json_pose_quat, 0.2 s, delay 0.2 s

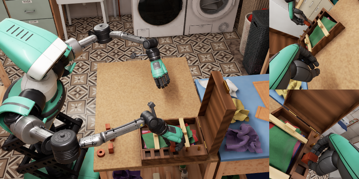R 707 -125 117, 1 0 -100, 97 25 1, 17, tips 14 31 124, 21 63 125, 4 63 125, -13 57 122, -28 59 109. L 608 213 142, 25 2 -97, -29 96 -6, 4, tips 15 -38 125, 21 -56 125, 4 -56 125, -12 -57 121, -27 -59 109. Base. Camera 716 -871 1171, -16 70 -70, 98 18 -4
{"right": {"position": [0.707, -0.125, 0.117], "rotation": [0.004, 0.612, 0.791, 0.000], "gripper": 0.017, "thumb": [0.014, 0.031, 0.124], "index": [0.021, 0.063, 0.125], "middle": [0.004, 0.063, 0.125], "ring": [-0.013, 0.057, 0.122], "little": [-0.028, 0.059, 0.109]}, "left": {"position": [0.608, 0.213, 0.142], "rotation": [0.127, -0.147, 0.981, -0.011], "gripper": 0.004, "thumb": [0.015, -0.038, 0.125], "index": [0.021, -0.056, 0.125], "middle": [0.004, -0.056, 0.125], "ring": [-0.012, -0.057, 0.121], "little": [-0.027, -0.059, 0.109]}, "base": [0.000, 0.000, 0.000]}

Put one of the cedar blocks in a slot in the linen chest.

{"right": {"position": [0.718, -0.123, 0.110], "rotation": [0.008, 0.613, 0.790, 0.002], "gripper": 0.002, "thumb": [0.015, 0.045, 0.119], "index": [0.020, 0.054, 0.122], "middle": [0.004, 0.057, 0.123]}, "left": {"thumb": [0.015, -0.037, 0.125], "index": [0.021, -0.057, 0.125], "middle": [0.004, -0.057, 0.125], "ring": [-0.012, -0.057, 0.122], "little": [-0.027, -0.060, 0.109]}}
